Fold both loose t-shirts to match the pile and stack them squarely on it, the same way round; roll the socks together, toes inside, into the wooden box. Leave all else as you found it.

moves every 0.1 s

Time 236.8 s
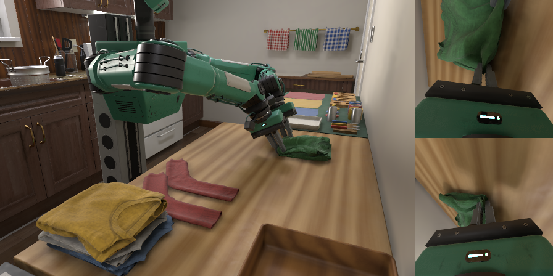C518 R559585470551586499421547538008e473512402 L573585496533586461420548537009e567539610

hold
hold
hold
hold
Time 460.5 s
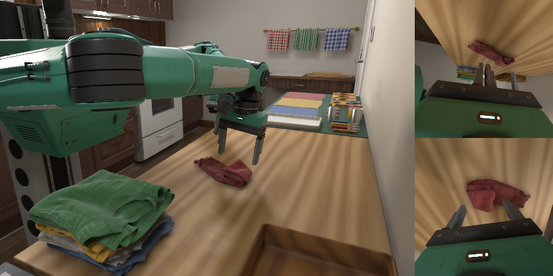C518 R517573426490599505413489548087e462509352 L505567459475571434593499464006e497511584

R498506500 L488512488503505499495
R498507500 L490512489503505499500
R498508500 L492513490502504499500
R499508500 L494512490
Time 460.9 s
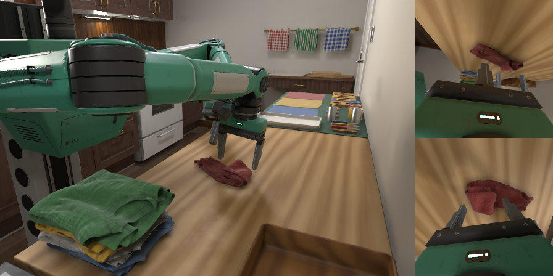C518 R517577426490599505413488548087e463511352 L501573454471574439590500457000e504509576

R499508500 L494512491e510497487
R499508499 L495512491
R499508499 L496510492
R499509500 L496510493
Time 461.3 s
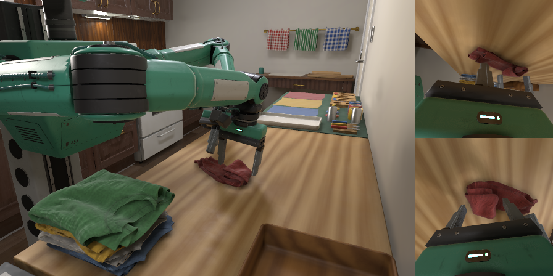C518 R517580426490599505413489548087e463514352 L499578450471574439590500457000e508508571

R498509500 L496509495
R498508500 L496509496
R499507499 L497508496e505508495
R499506499 L498507496e504511497
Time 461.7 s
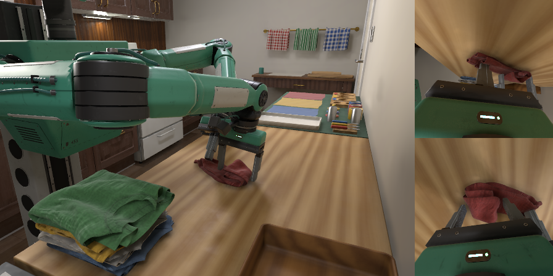C518 R517585426490599505413489548087e463516352 L498583448471574439590500457000e510510569

R499504500 L498505498e503507496
L498502499e502503497
Le501502499
hold
